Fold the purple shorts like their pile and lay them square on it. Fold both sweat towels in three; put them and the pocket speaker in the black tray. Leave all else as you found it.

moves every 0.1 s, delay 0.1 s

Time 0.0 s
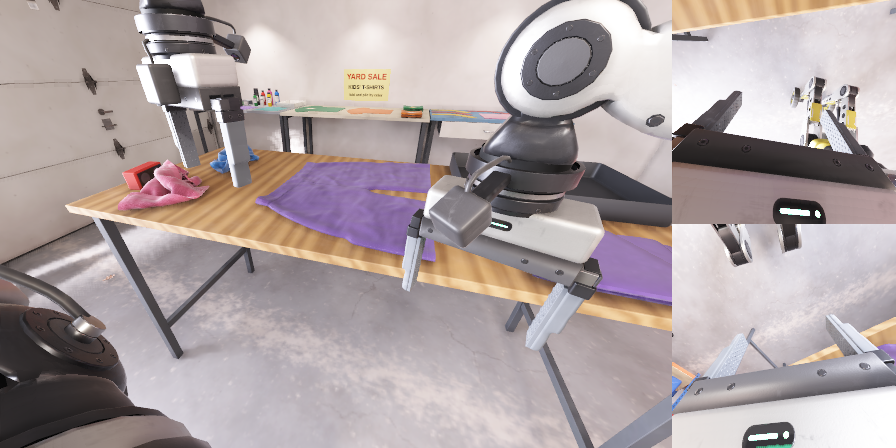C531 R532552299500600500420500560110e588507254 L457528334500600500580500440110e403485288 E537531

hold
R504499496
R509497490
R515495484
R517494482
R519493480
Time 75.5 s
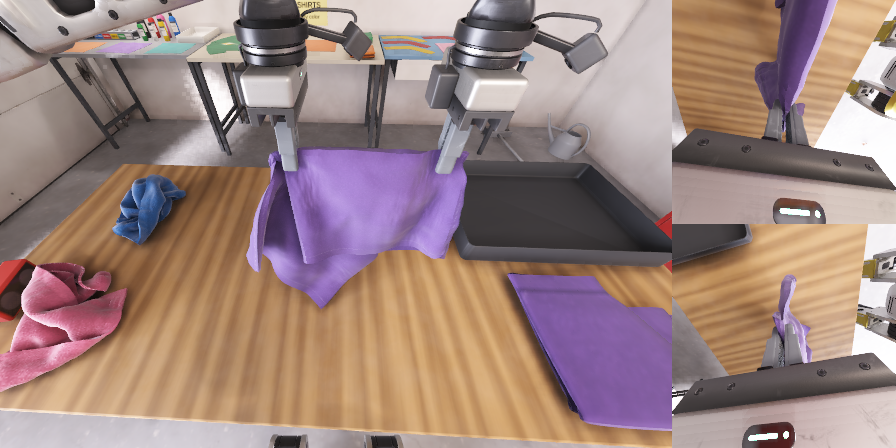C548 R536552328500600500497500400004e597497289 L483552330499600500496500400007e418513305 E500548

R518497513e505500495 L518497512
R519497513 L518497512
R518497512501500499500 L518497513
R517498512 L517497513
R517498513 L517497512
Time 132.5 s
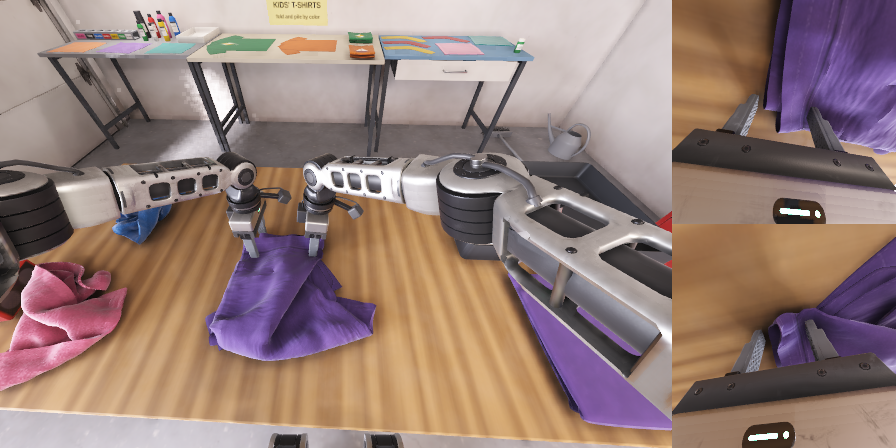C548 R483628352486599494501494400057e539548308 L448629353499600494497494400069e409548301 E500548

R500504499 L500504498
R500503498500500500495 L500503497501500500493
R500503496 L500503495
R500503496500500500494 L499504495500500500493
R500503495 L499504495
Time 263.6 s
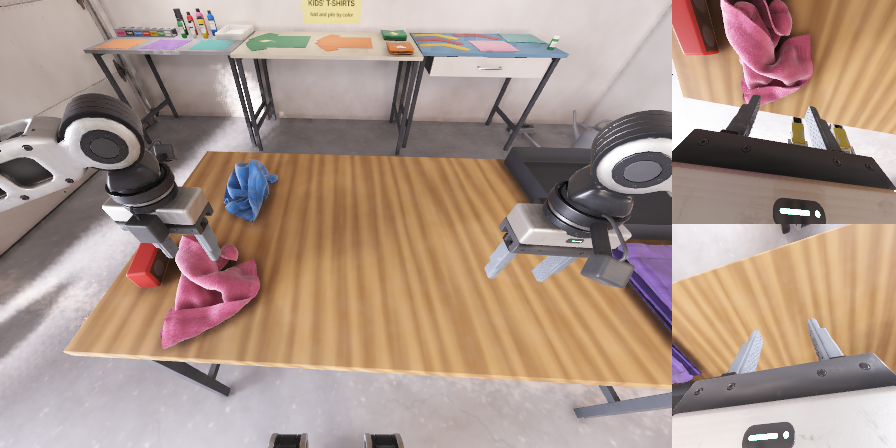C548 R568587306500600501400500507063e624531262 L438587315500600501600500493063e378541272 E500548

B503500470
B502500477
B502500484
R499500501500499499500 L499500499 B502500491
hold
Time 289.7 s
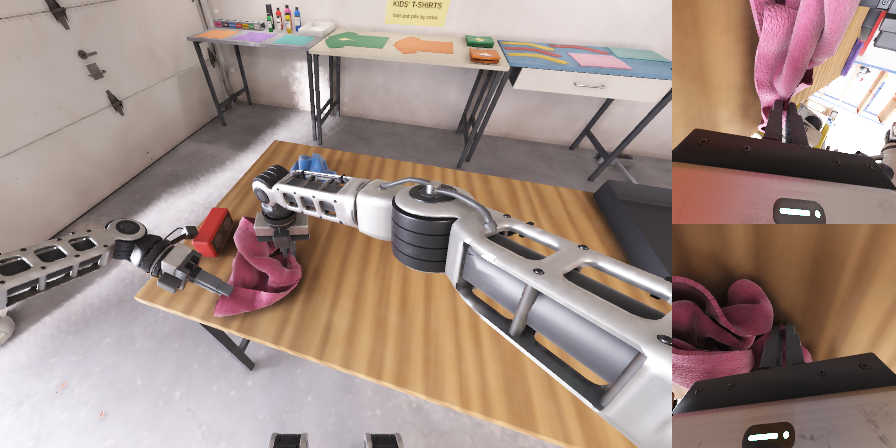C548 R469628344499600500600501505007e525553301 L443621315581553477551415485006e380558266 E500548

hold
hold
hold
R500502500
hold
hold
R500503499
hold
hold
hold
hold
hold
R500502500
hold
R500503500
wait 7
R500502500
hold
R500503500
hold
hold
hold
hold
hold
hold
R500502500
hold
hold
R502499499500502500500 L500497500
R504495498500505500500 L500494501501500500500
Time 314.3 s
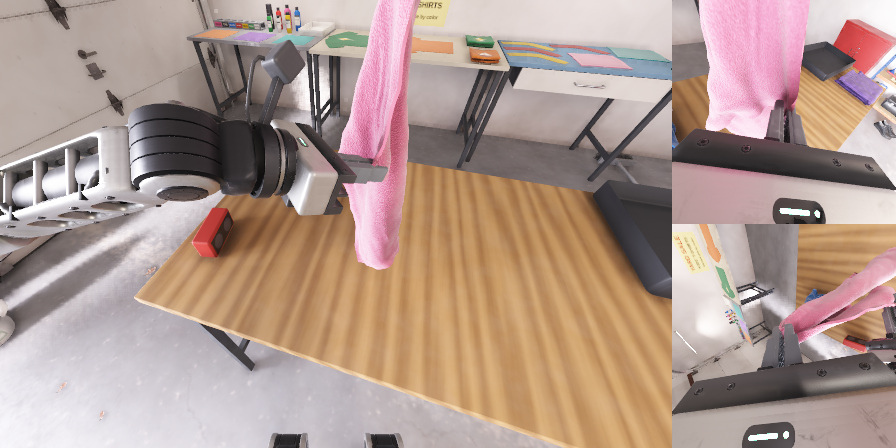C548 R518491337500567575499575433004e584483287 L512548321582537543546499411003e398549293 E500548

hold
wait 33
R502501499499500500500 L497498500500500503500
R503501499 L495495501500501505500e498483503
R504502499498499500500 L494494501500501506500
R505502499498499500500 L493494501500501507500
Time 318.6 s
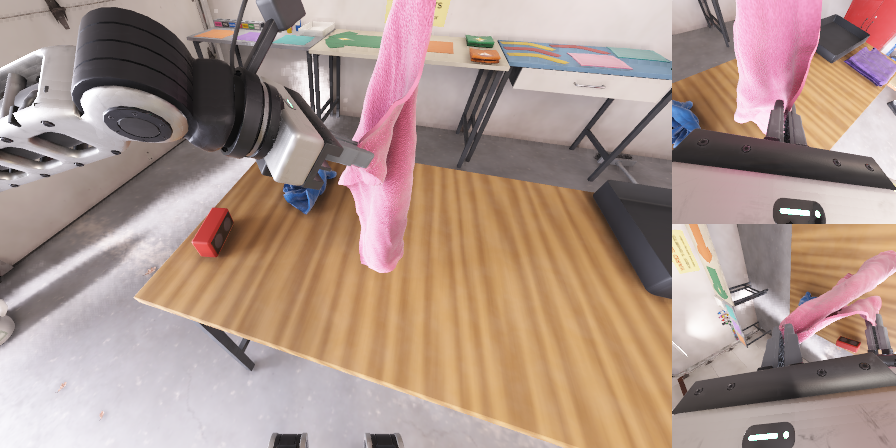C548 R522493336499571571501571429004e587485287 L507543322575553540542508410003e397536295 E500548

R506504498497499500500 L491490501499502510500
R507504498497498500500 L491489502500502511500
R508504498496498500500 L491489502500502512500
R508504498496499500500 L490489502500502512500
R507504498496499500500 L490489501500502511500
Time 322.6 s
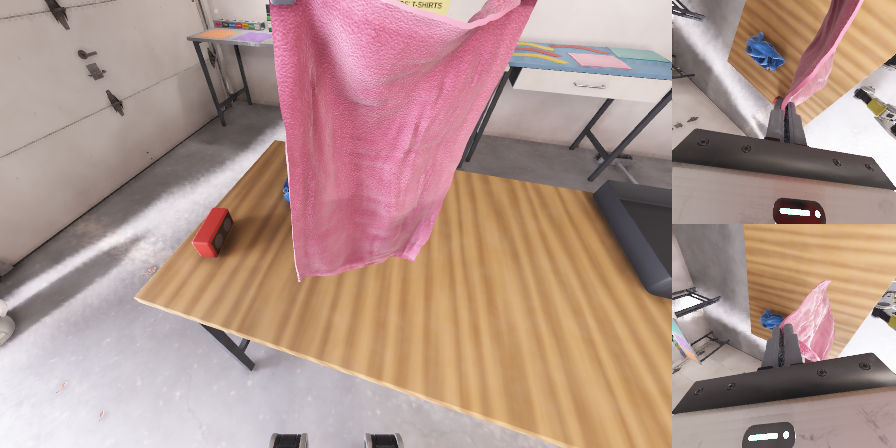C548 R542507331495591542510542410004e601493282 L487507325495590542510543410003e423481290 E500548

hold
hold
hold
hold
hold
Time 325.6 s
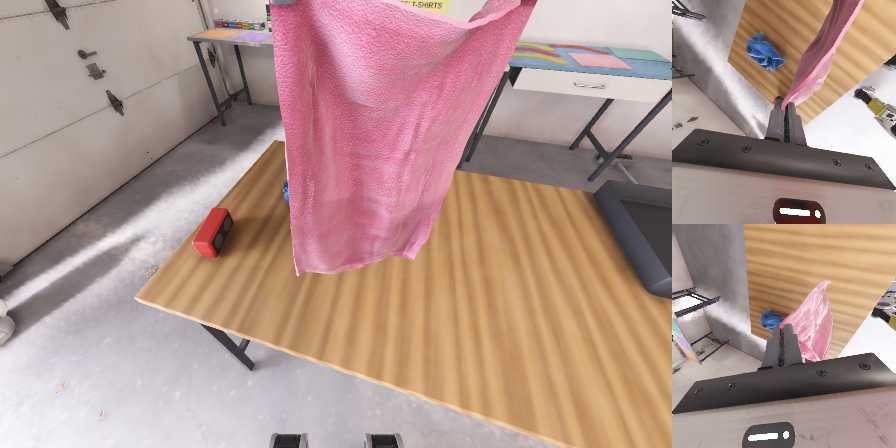C548 R542507331495591542510542410004e601493282 L487507325495590542510543410003e423481290 E500548

B500500469
R502500499 L501500500 B500500453
L502500500 B500500441
B500500433
L501500500 B500500429
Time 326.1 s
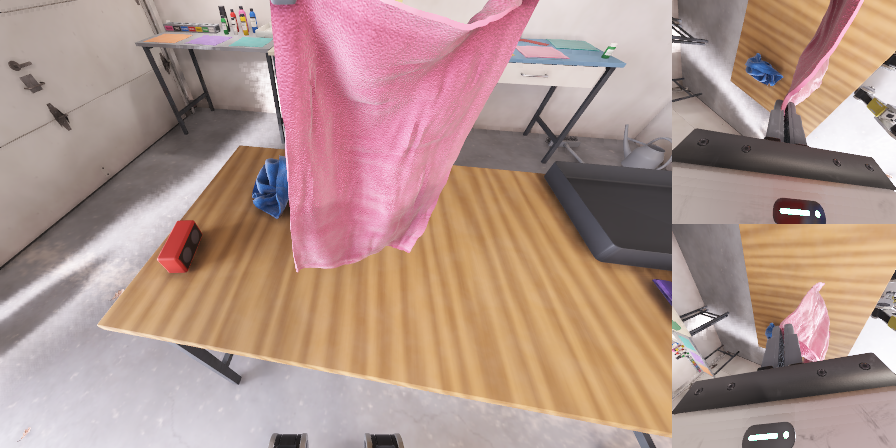C548 R543507331495591542510542410004e600493284 L487507325495590542510543410003e421481289 E500548

B500500429
L500500500500501500500 B500500434
B500500443
B500500456
B500500471
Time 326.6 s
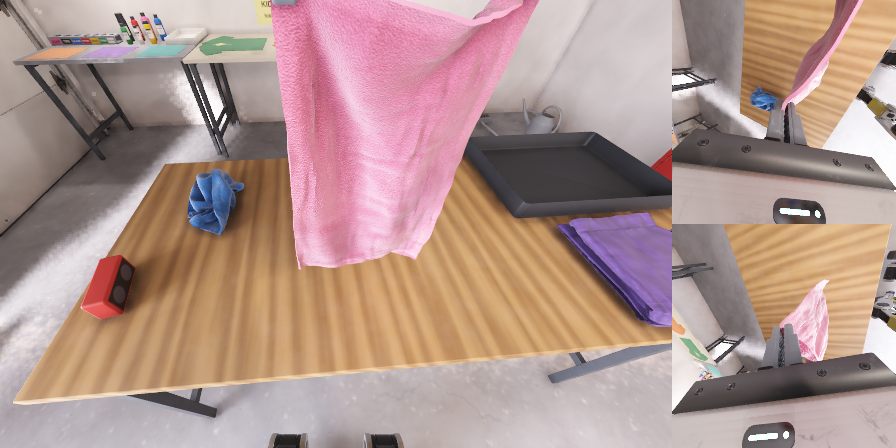C548 R543507331495591542510542410004e600493283 L487507325495590542510543410003e422482289 E500548

B500500487
R498500501 L498500500
hold
hold
hold
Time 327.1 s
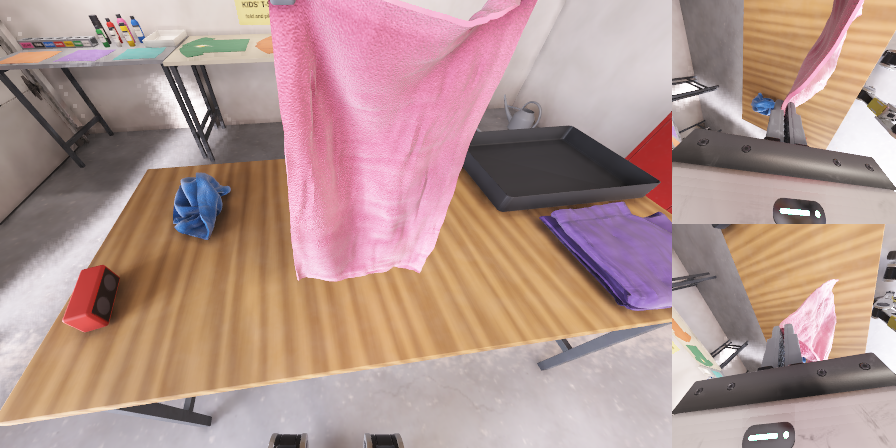C548 R542507331495591542510542410004e601493282 L487507325495590542510543410003e423482291 E500548

L500500500500499500500
L500500500
L500500500500500500500
hold
hold
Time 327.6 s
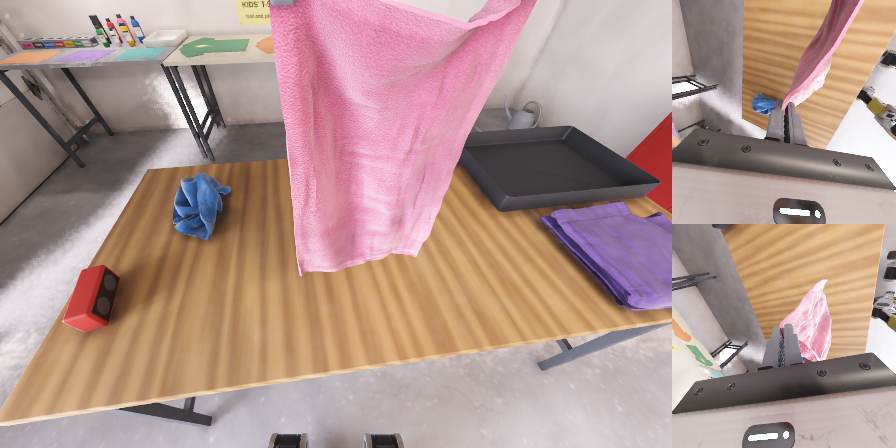C548 R542507331495591542510542410004e601493282 L487507325495590542510543410003e423482291 E500548

hold
hold
hold
hold
hold
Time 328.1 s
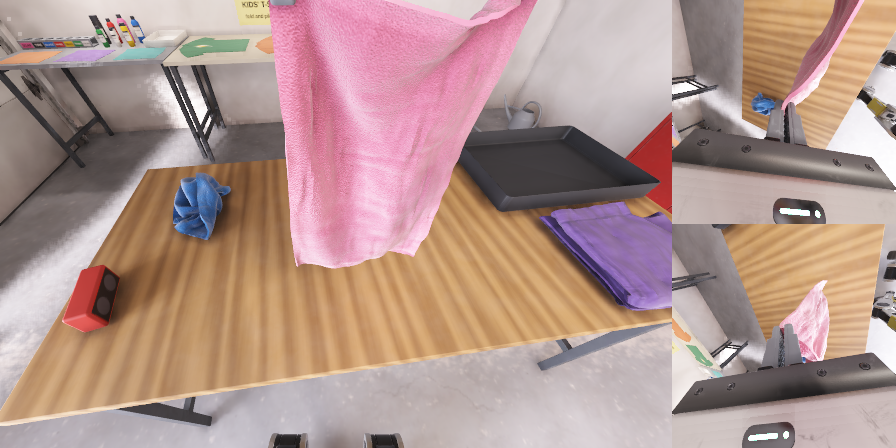C548 R542507331495591542510542410004e601493282 L487507325495590542510543410003e423482291 E500548

hold
hold
hold
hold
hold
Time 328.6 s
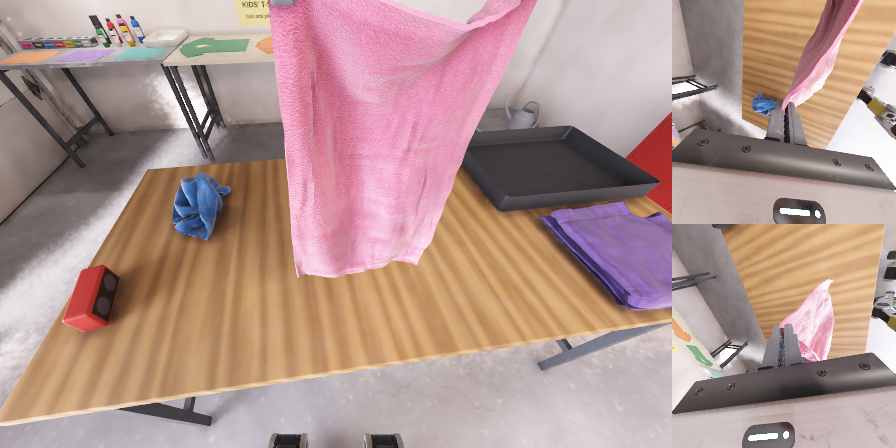C548 R542507331495591542510542410004e601493282 L487507325495590542510543410003e423482291 E500548

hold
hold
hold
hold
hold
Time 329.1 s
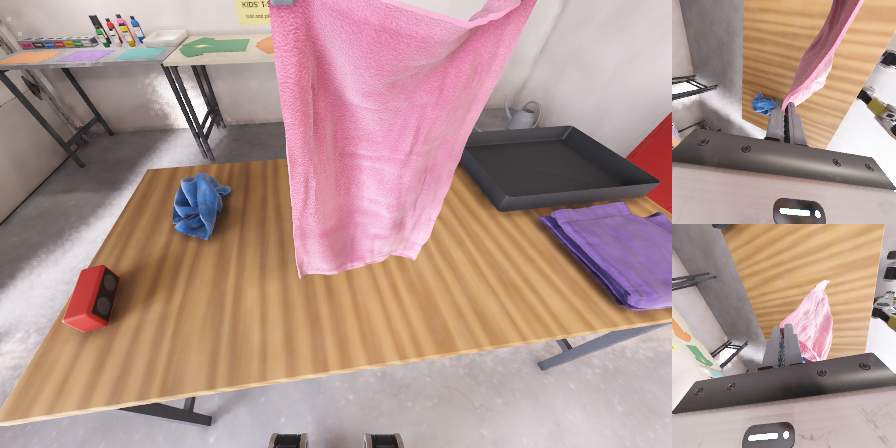C548 R542507331495591542510542410004e601493282 L487507325495590542510543410003e423482291 E500548

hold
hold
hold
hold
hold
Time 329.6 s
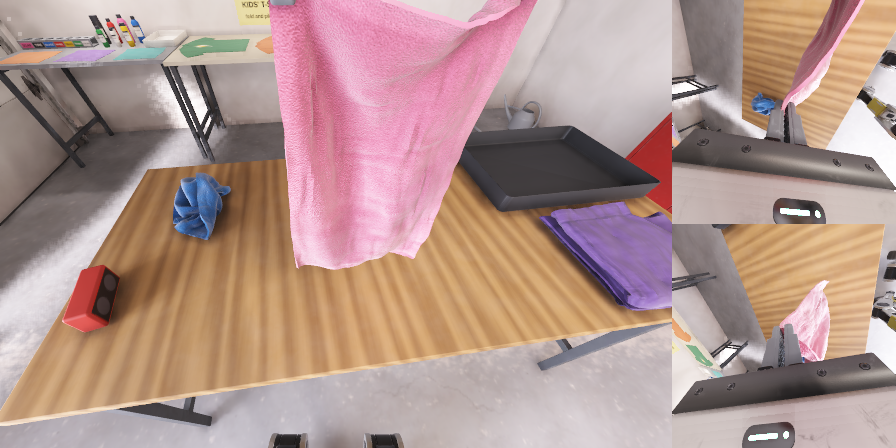C548 R542507331495591542510542410004e601493282 L487507325495590542510543410003e423482291 E500548

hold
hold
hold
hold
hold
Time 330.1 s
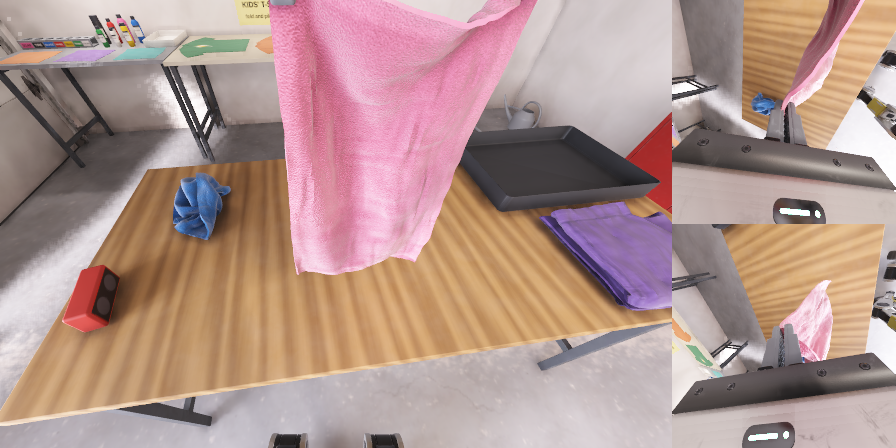C548 R542507331495591542510542410004e601493282 L487507325495590542510543410003e423482291 E500548

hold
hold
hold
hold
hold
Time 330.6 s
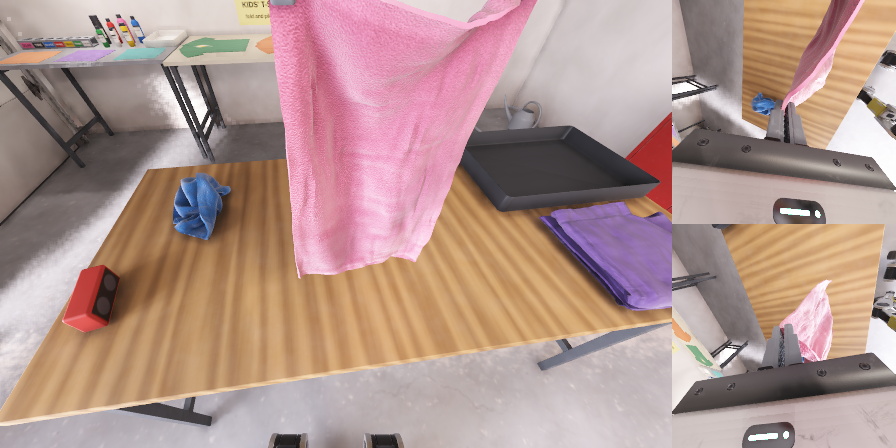C548 R542507331495591542510542410004e601493282 L487507325495590542510543410003e423482291 E500548

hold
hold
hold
R503501495498500500500 L502501495498500500500
R506502490496500500500e504498493 L504502489496500500500e502495496
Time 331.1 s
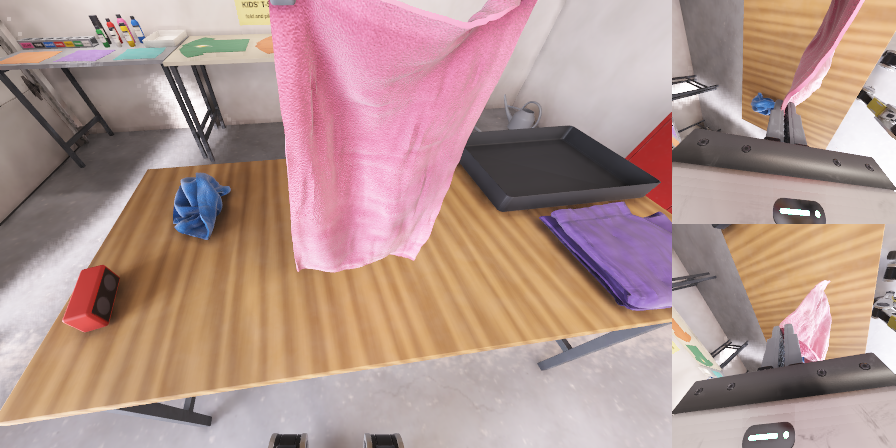C548 R542507331495591542511542410004e601493282 L487507325495591542510542410003e423482291 E500548

R508503487495500500500e505496491 L505502486495500499500e502492494
R508503487495500499500e505496491 L505502486495499499500e502493494
R507503488494500499500e504497492 L505504487494499499500e502494496
R507504488494500499500e504498493 L505505487494500499500e503495496
R508504488494500500500e505499493 L505504487494500499500e502495496
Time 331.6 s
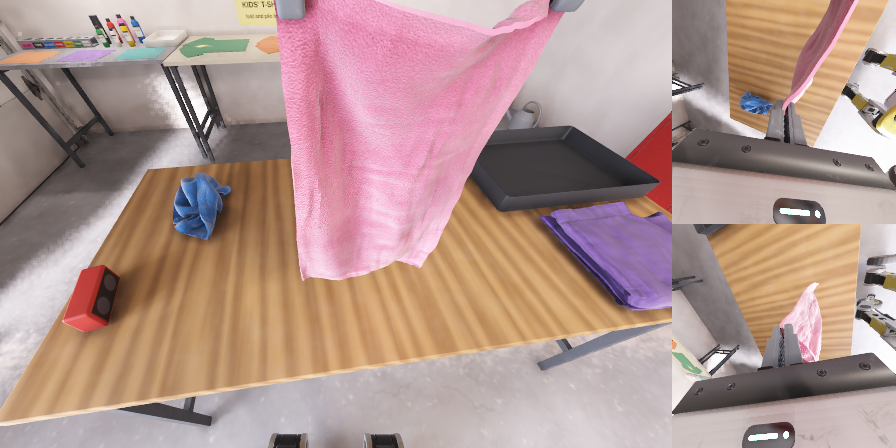C548 R546508325496594533511533406004e604492278 L489508318496594533512533406003e424479288 E500548

R508505489494499499500e505499492 L505504487494500500500e503496497
R508505490494499499500e505499493 L505505489495500500500e503498499
R507506490494500499500e505500493 L505506490495500499500
R507506491495500500500e505500493 L505506490495499499500
R507506492495500499500e504500494 L504507490495499499500
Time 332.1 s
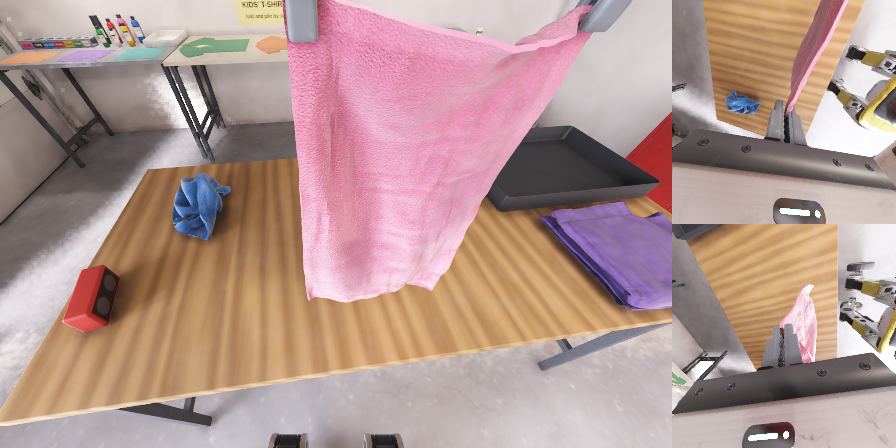C548 R550511319497597523513524404004e606492274 L492511312497597524512524404003e425477287 E500548

R507507493495500499500e504502496 L504507492495500499500
R506508494495499499500 L504508493495500499500
R506509496496499500500 L504508495496500500500
R506509496497500500500 L504509496497500500500
R505509497497500500500 L504509497497500500500
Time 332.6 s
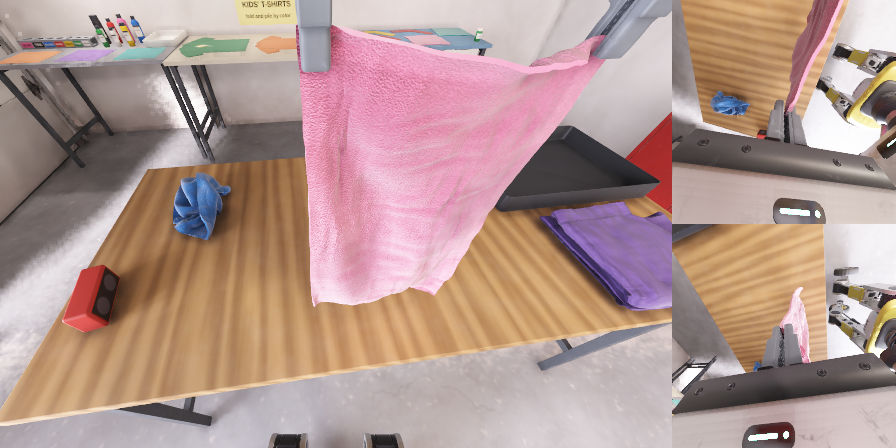C548 R554515316497599516514516402004e609493272 L494515308498599516513516402003e426479289 E500548

R504509498 L503509497
R503510500 L502510499
R503510502 L502511502
R502511506 L502512506
R501513511501500500500 L501512511501500500500
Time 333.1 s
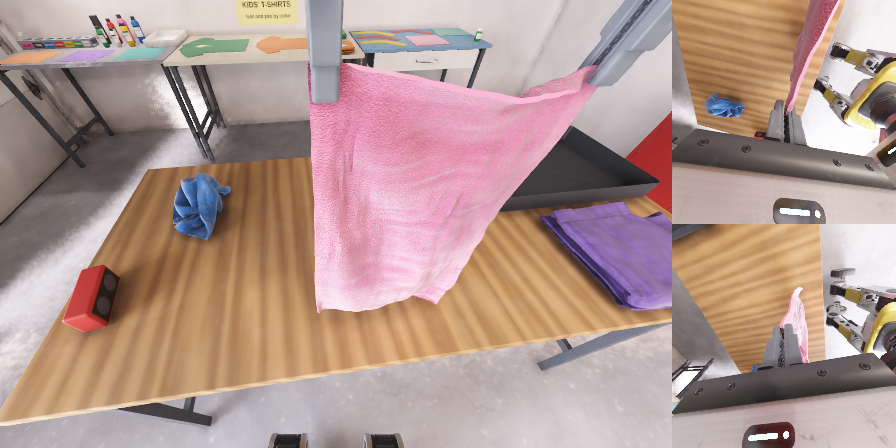C548 R556520316498599514514514402004e611496271 L496521308498599514513514402003e427481291 E500548

R500514515502500500500 L500513516502500500500
R499514518502500500500 L499515518503500500500
R498515520502500500500 L498515519503500500500e498505504
R498516520503500500500 L498515520503500500500e499505504
R498517519503500500500 L498516519e499507505
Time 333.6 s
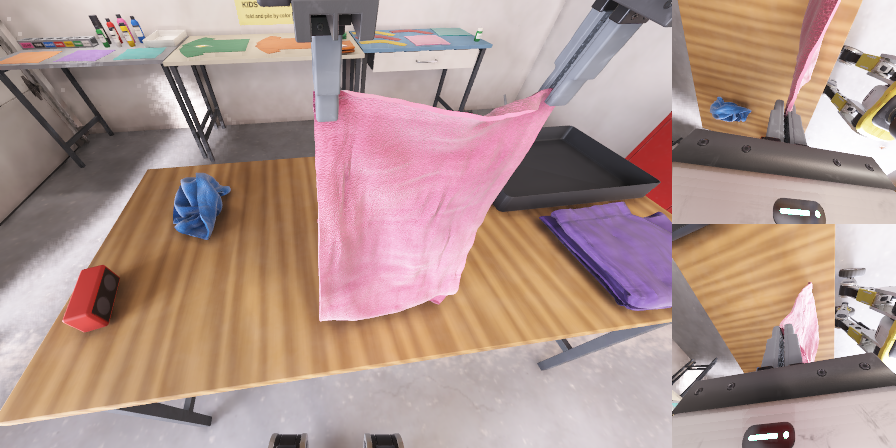C548 R555528325497598518514518403004e611499274 L495528316498598518513518403003e426484294 E500548

R498517518503500501500 L498517518502500500500
R497517519503500501500e498503505 L497518519503500500500
R497518519503500500500 L497519519504500501500
R497518519503500500500 L497518519504500501500e499513508
R498519520503500501500 L498519520503500500500
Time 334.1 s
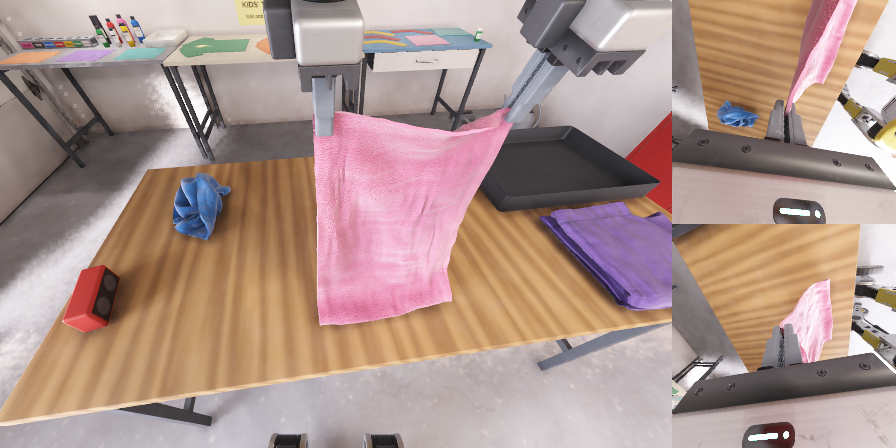C548 R554538335497597523514523404004e610502278 L494538327497597523513523404003e426488297 E500548

R498520521504500501500 L498519521503500500500
R497520521504500500500 L497520521504500501500
R497519520504500500500 L497520520504500501500
R497519521504500501500 L497520521504500500500
R497520521504500501500 L497520521504500500500
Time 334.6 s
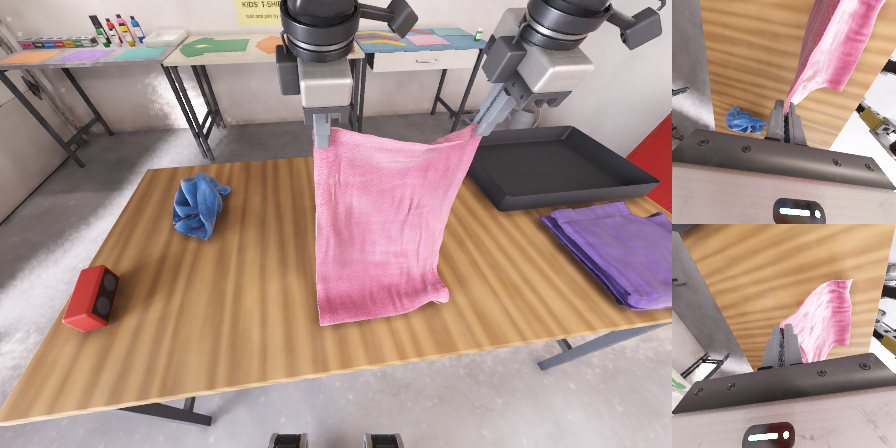C548 R552548346496596529513529405004e608506282 L493548337496596529513529405003e426495301 E500548

R497520520504500500500 L497520521503500500500
R497519520504500500500 L497519520503500500500
R497519520504500501500 L497519520504500500500
R498518520504500501500 L498518519504500501500
R498518519504500501500 L498518519504500501500e504505503
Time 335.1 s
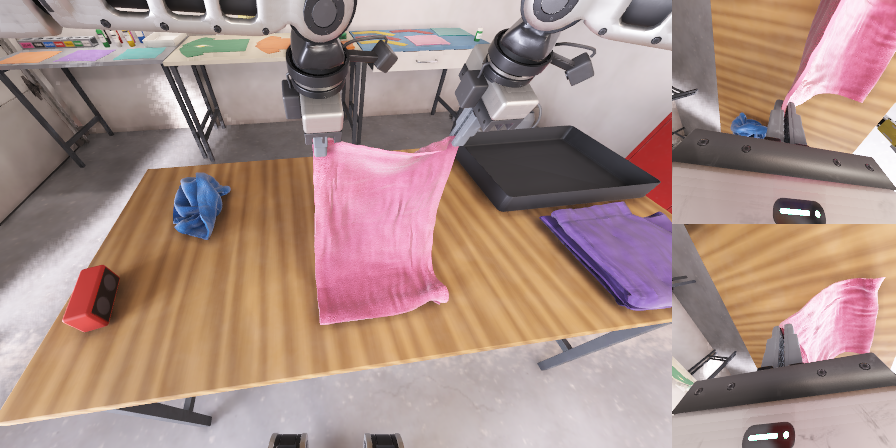C548 R551559357495594535513535407004e605510287 L491559348495594535513535407003e426501304 E500548

R498517519504500501500 L498517518504500500500e503506503
R497517518504500500500 L497516518503500500500
R497516518503500500500 L497517518503500500500
R498516518503500500500 L497516518504500501500
R498516517504500501500 L498516517504500501500
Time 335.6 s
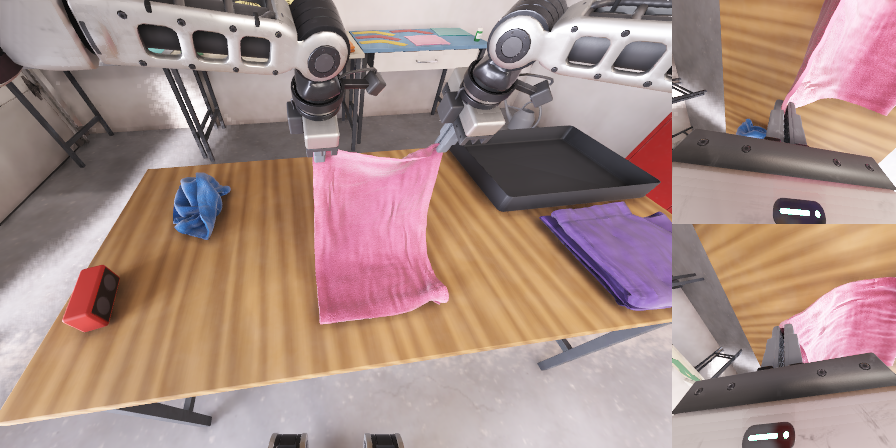C548 R549568367494592540513540409004e602515292 L489568358495591540513541410003e428506306 E500548

R498515516504500501500 L498515516503500500500
R497515516504500501500 L498515515503500500500
R497514516503500500500 L497514516503500500500
R498514515503500500500 L498514515503500500500
R498513514503500501500 L498513515503500501500
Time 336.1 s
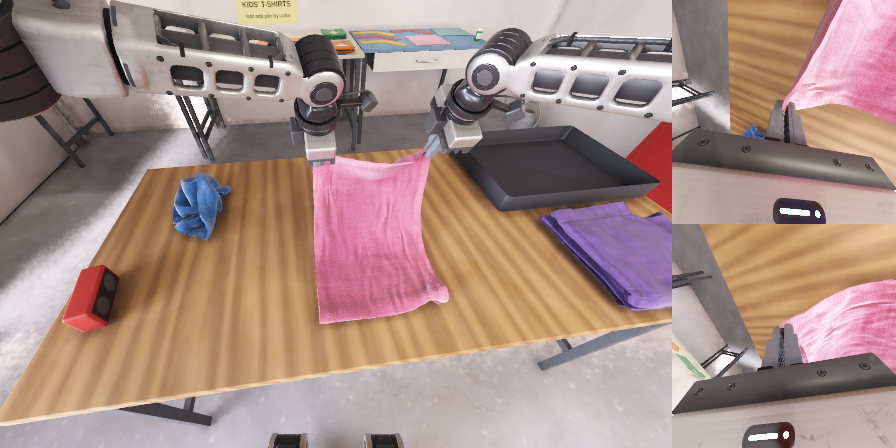C548 R548576375494589545513545412004e599519295 L488576367494589545512546412003e430512308 E500548

R499513514504501501500 L499513514503500501500
R498512514 L499512513503500500500
R498512513503500500500 L498512513503500500500
R498511513503500500500e493504505 L497512513503500500500e505506502
R499511512503500500500e493504505 L498511512
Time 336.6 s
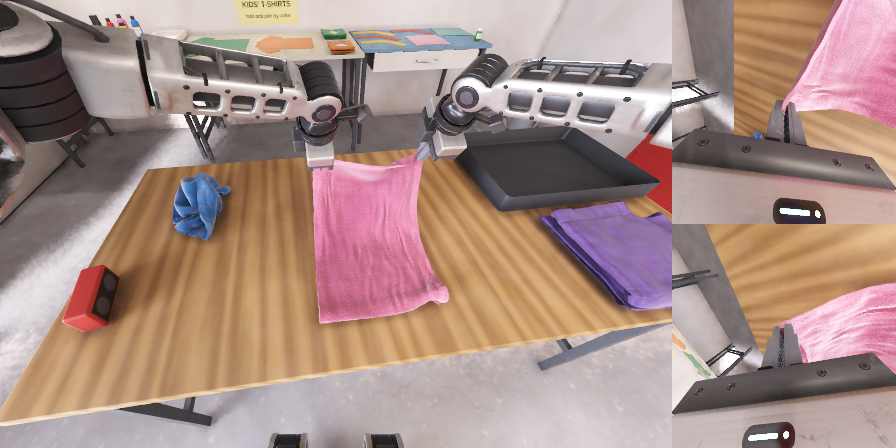C548 R547583383493587549512550414003e595524299 L487583374493586550512550414003e432517309 E500548

R499510512503500500500e494506504 L499510511502500500500
R498510511503500501500e494506504 L499510511503500501500
R498509511 L499510510503500501500
R499509510503500500500 L498509510502500500500
R499508509503500500500 L499508510502500500500
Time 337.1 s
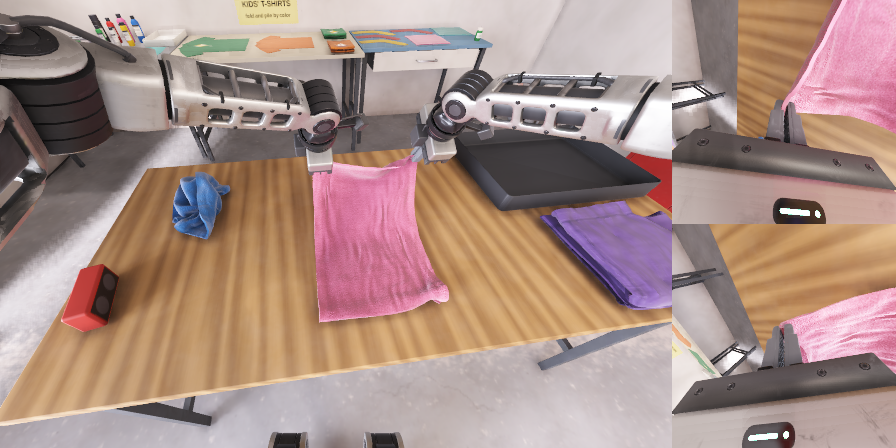C548 R546588389492585553511553416003e591526301 L487588380492584553512554416003e435520310 E500548

R499508508 L499508509502500500500
R499507508502500500500 L499507507502500500500
R499504505 L499504504
hold
hold
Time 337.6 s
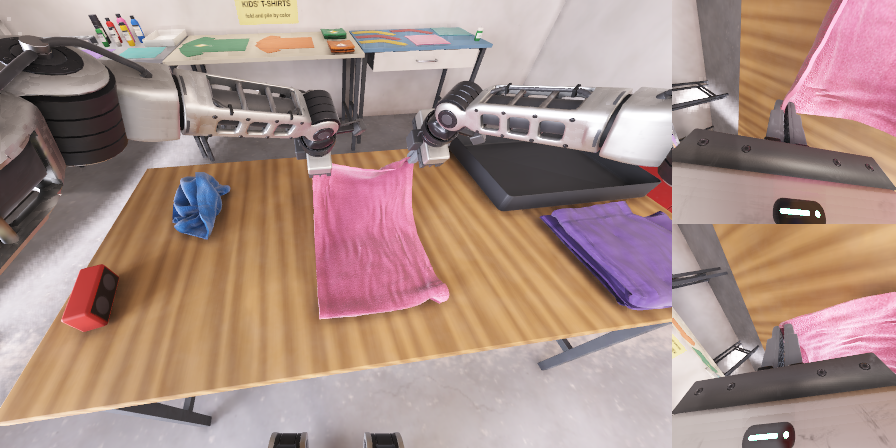C548 R546591392493583555512556418003e588529303 L486591384492583555512556418003e436523311 E500548

hold
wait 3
R500500502501500501500 L499500503501500500500
R499501505502500501500 L498500505
R499501506 L498501505502500501500
R498501506502500500500 L499501506
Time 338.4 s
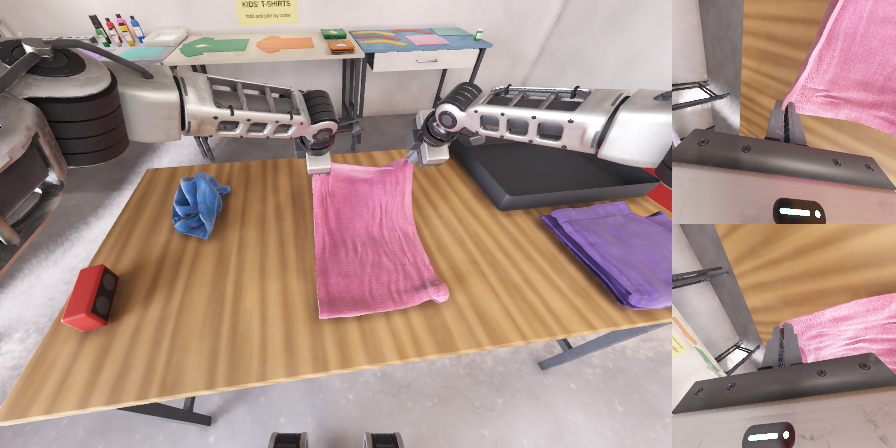C548 R546591393492582556511557419003e588529303 L485591385492582556512557418003e436524311 E500548

R498501507503500500500 L499501507502500500500
R498501508503500500500 L498501508502500500500
R498501509503500501500 L498502508503500500500
R498501509503500501500 L497501508503500501500
R498502509503500501500 L497501509503500501500
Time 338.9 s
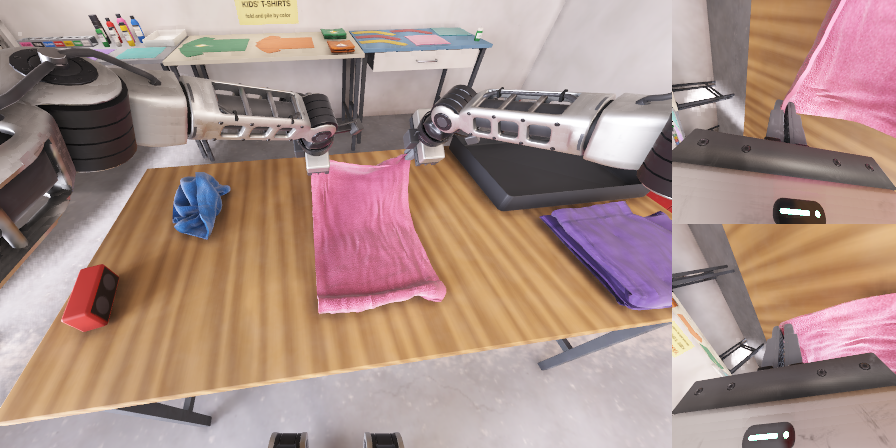C548 R545592397492580560511560421003e586531304 L485592389492580560511560421003e438525311 E500548

R498501509503500500500 L498501509503500500500
R498501509503500500500 L497502509503500500500
R499501509503500500500 L497502509503500500500e504499500
R498502509503500501500 L497501509503500501500e506500501
R498502508503500501500 L498500508
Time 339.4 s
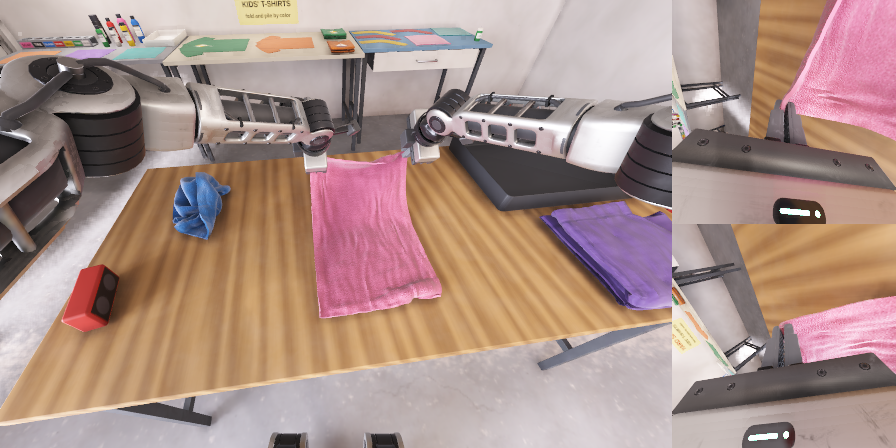C548 R544593402491577563511564424003e582533306 L483593394491577564511564424003e439527311 E500548

R499501507503500500500 L498502506502500500500
R499501507 L498501506502500500500
R499501506502500500500 L498501506502500500500
R499501505 L499501505
L500501503501500500500
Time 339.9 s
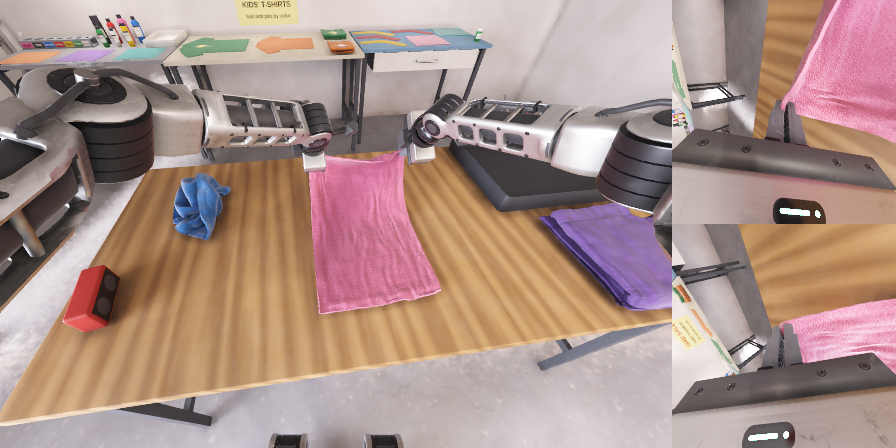C548 R543594406491574566510567426003e579535307 L482594397491575566510567426003e441529311 E500548

hold
hold
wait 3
R500501498 L499500497
R500502496 L499502495
R500503494 L499503493
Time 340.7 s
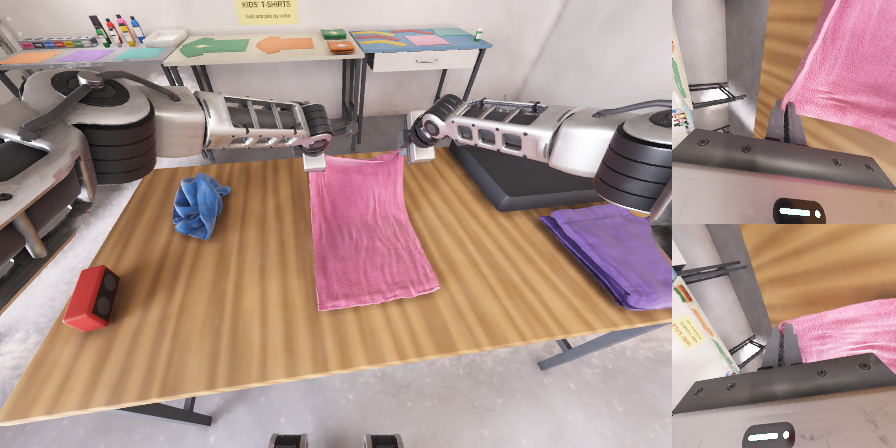C548 R543595406491574566510567426003e579535307 L482594397491574566510567426003e441529311 E500548

R501503493 L500504492
R501503492501499501500 L500503491
R500503492 L500503491
R501504491 L500504490
R500504490 L501504490
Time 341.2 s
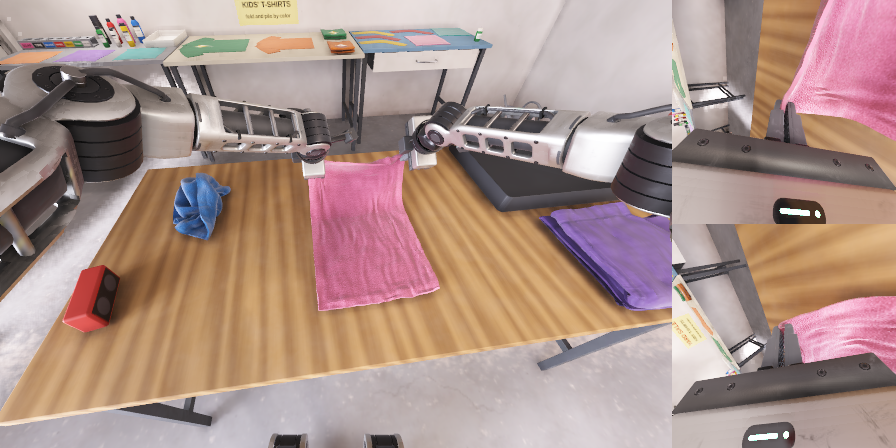C548 R543596402489574567510567427003e583535305 L482596393491574566510567427003e438528311 E500548

R501504489 L501504489
R501503489 L501503488
R501503488 L500503487
R501503487 L501503487
R501503486 L501503486e498495500
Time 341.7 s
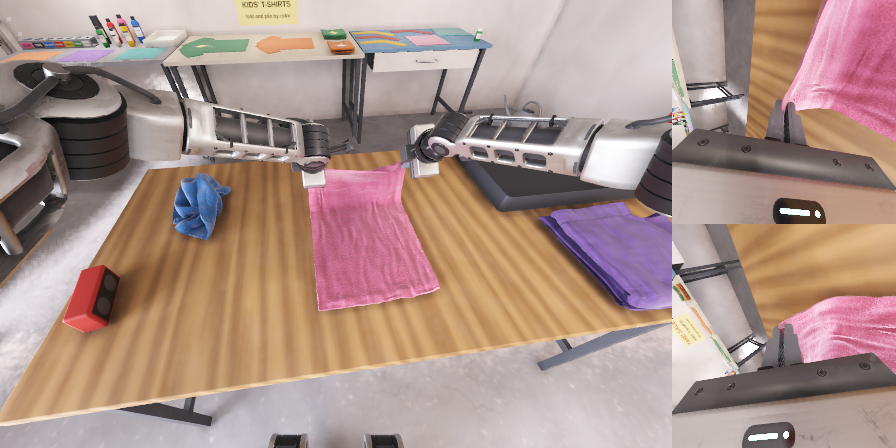C548 R544598396489574567511567427003e588535303 L482598387491574566511567427003e435528311 E500548

R502503485e510496495 L501502485
R502502484 L501502484
R501501484 L501502484
R502503484 L502503484
R502504485 L502503484
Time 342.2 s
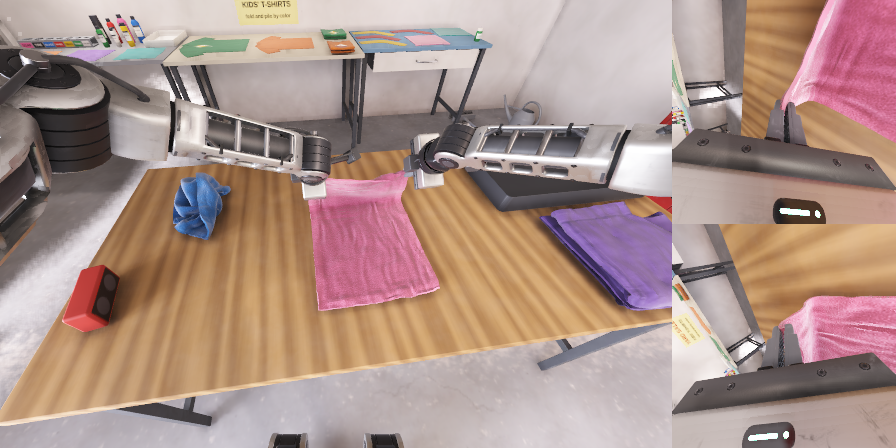C548 R544599388490574567511567427003e594534299 L483599379491574566510567427003e432525310 E500548

R502505485 L502505485500499501500
R501506486 L502506486
R502508487 L502508486
R502510487 L501510486
R501511487 L501512486
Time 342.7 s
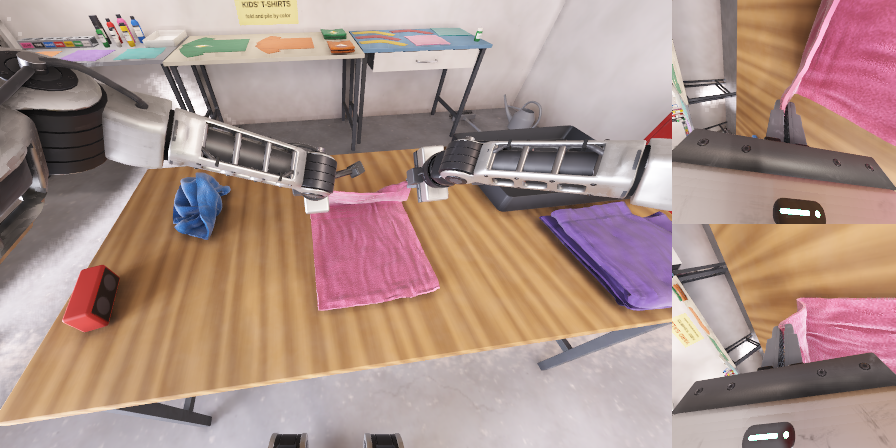C548 R545602380489574567510567427003e599535296 L484602371490574566511567427003e431526310 E500548

R501512488 L501513487
R502513489 L501513487
R501513489500499500500 L502513488
R501513489 L502513489
R501512490 L501512490
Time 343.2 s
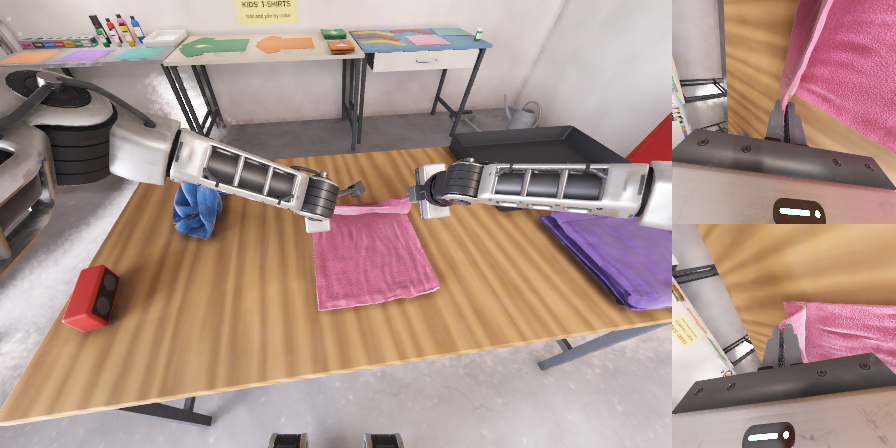C548 R546608374489574566511567427003e601539293 L485608364490574566511567427003e432530310 E500548

R501512490 L501511491e503505500
R502511491 L502512490e503505500
R501511492 L502511491e503506500
R501511492 L501511492e502507500
R501510493 L501510493e502505500
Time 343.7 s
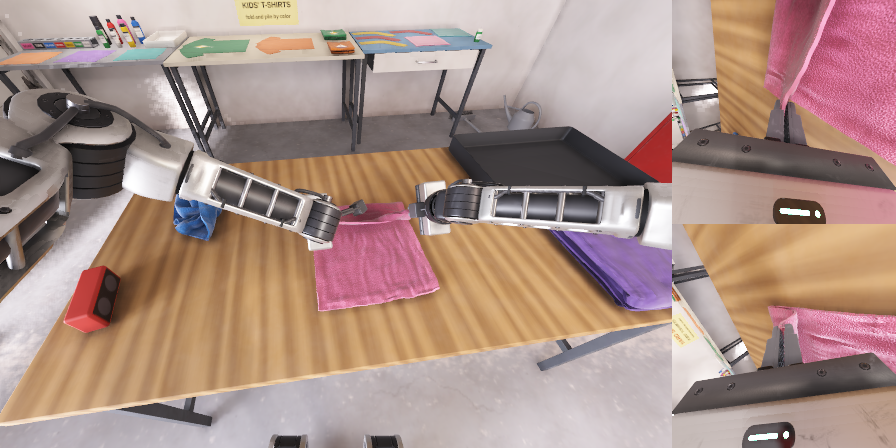C548 R547615369489574566511567427003e603543291 L485615359490574566511567427003e433534310 E500548

R501510493 L501511493
R501509494 L501510494
R501510494 L500509495
R501509496 L500508495
R501508496 L501508495
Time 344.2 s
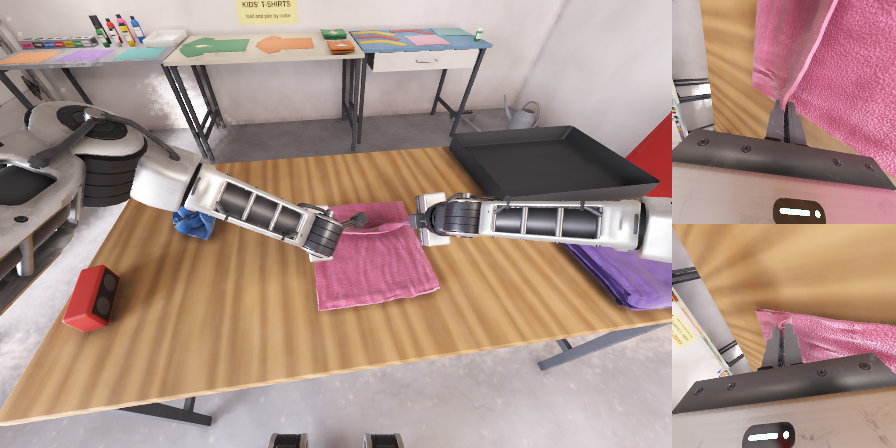C548 R547620365489574566511567427003e604546289 L486620355490574566511567427003e434537310 E500548

R500507496 L501508496
R500506497 L500507497
R500504498 L500504498
hold
hold
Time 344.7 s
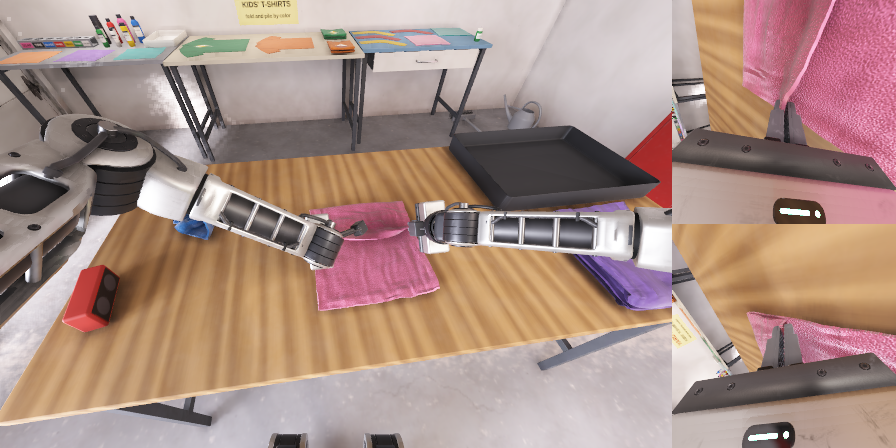C548 R547624363489574566511567427003e604548289 L486624353490574566511567427003e435539310 E500548

hold
R501500499 L501500498500499499500
R501500497500500499500 L501500496
R501500495 L501501496
R501500495500500499521 L501501496500500500522
R501498497 L501498497
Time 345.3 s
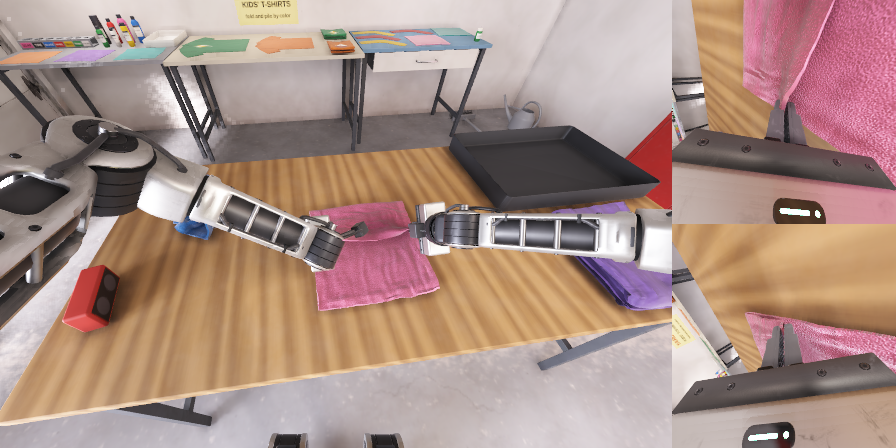C548 R548624362490574566512567427003e604548288 L486624352490574566512567427003e435540310 E500548

R500496499 L500496499
L500496500
hold
hold
hold
